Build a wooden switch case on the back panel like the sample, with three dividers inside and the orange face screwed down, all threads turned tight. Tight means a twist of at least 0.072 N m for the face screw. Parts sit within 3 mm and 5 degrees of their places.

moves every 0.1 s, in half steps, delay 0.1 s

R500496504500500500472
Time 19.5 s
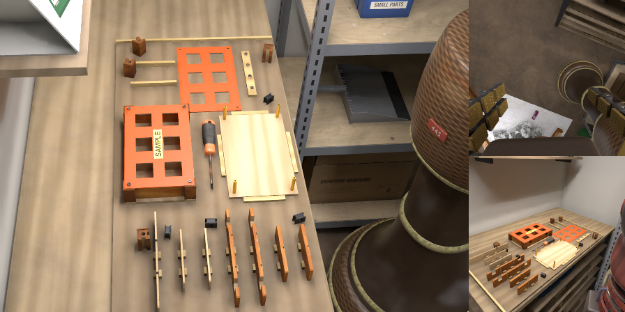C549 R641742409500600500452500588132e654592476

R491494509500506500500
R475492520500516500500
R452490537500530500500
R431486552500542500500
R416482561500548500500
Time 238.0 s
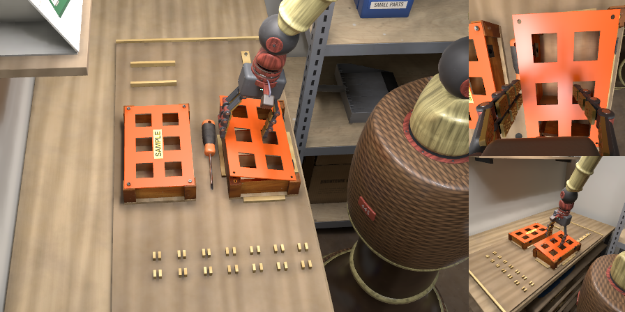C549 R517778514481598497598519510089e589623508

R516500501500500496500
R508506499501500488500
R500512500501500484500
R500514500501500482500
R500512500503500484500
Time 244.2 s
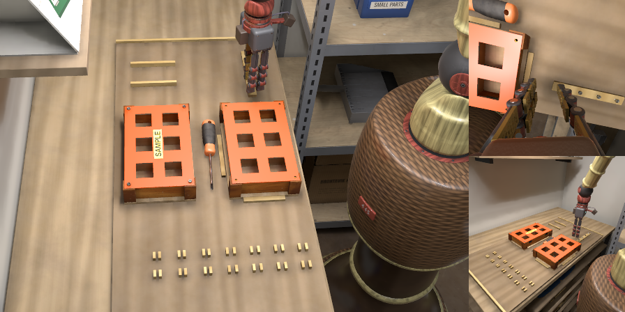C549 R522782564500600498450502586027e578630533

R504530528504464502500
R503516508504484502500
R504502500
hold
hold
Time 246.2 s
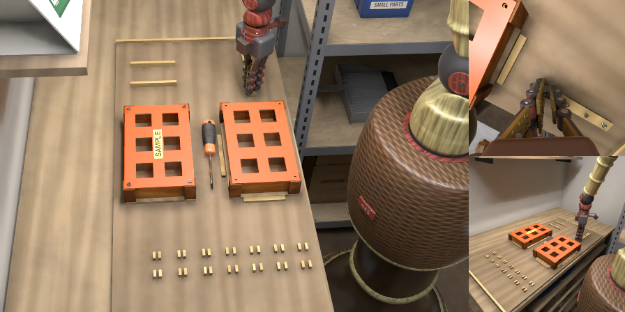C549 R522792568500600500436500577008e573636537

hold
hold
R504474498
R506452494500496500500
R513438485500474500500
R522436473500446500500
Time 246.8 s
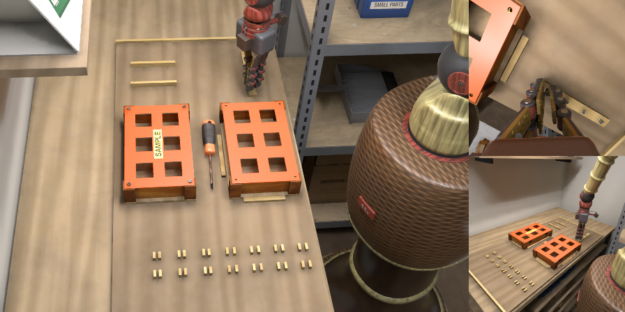C549 R523786567500600500433500574008e578631534

R528440464500422500500
R535448456500410498500
R537464454500404498500
R537480454498402500500
R537490452498402500500
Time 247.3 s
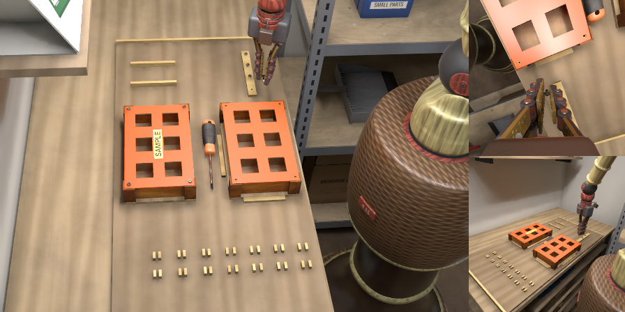C549 R531773556500600501400500505008e590622524

R537490454500404500500
R537488456500410500500
R533486460498420500500
R522496473498444500500
R513506485500468500500
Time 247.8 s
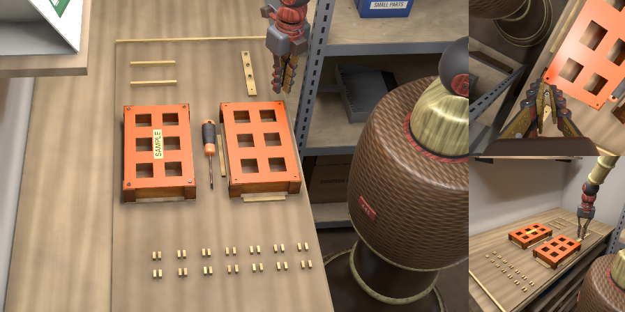C549 R540771544499600501428500431008e598618517

R506506494500486498500
hold
R502496500498500500500
hold
hold
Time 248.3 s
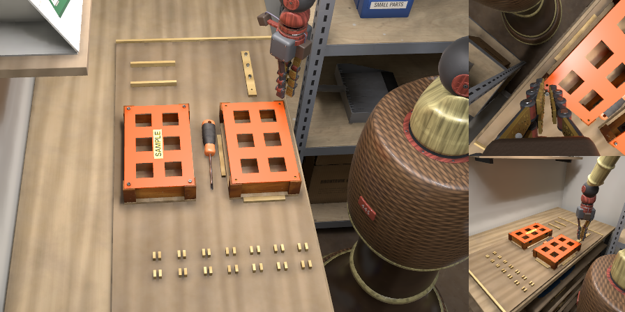C549 R540772543500600500435500424008e597619517

R504510498
R504524498
R502524498
R502516500
R504510498
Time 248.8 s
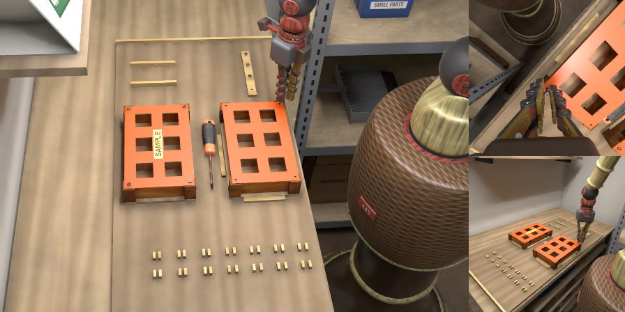C549 R540777543500600500435500424008e593621519

R504506498
R502504500
R502502500
R502502500
R502502498
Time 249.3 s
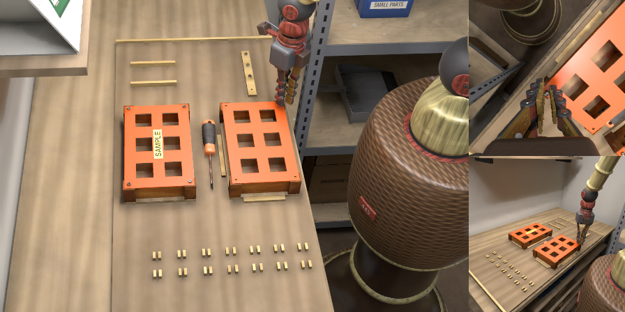C549 R540779543500600500435500424008e592622520

hold
hold
hold
R502500500
R502504500
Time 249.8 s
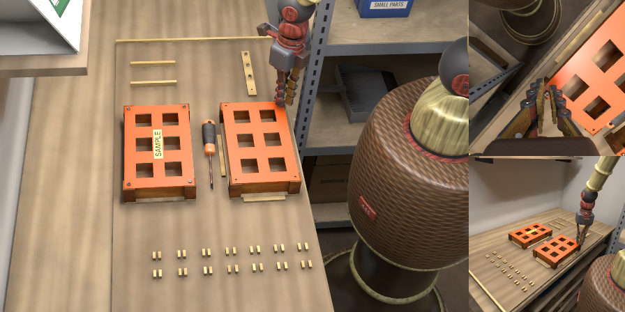C549 R540780543500600500435500424008e591622520

R502504500
R502502500502508502500
R500498498502550502500
R498496498500594500500
R498496498500612500500
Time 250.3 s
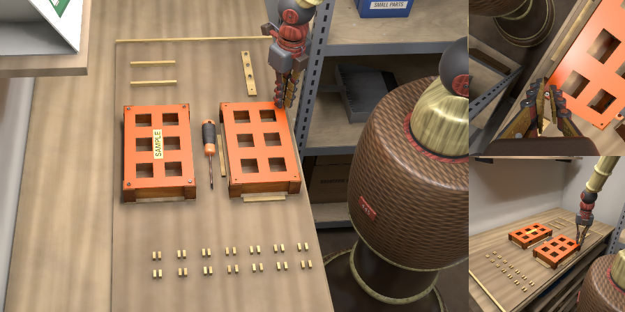C549 R540781543500600500412500452008e591623520

R498496498500616500500
R498496500500618500500
R498496500500618500500
R498496502500618500500
R500496502500618500500
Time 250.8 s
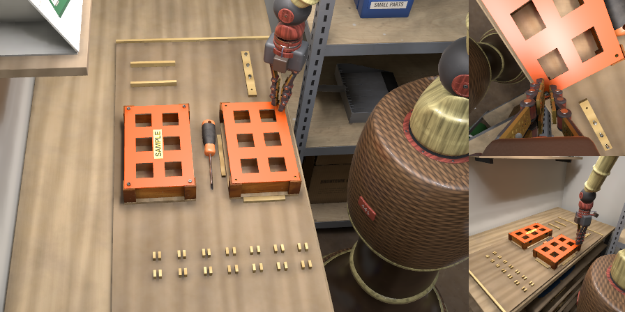C549 R538781543500600500418500557008e590623520

R500496502500618500500
R502496504500618500500
R504498504500618500500
R504498504500618500500
R506498502500616500500
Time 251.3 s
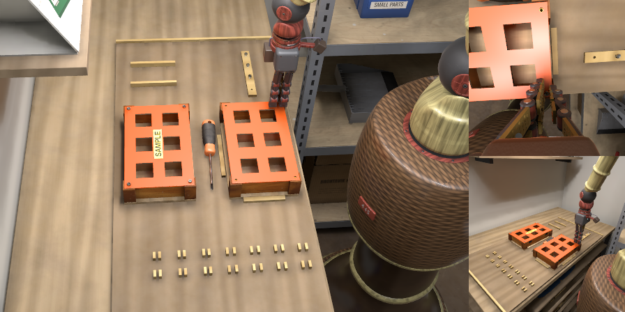C549 R537781545500600499515501599008e589623521

R506498502500616500500
R508498503500618500500
R508498503500618500500
R508498501500618500500
R508498499500618500500
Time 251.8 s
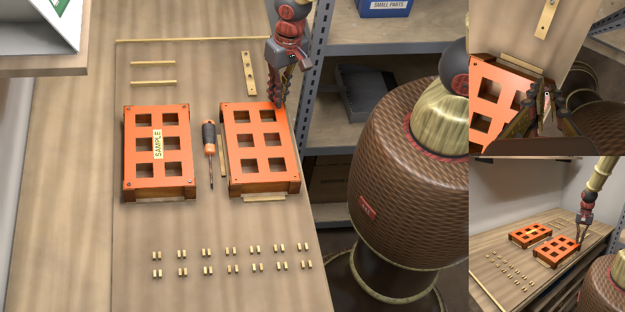C549 R539781546499600500595501531008e590623522

R508498499500618500500
R508498497500616500500
R508498497500616500500
R506498496500618500500
R506498494500618500500
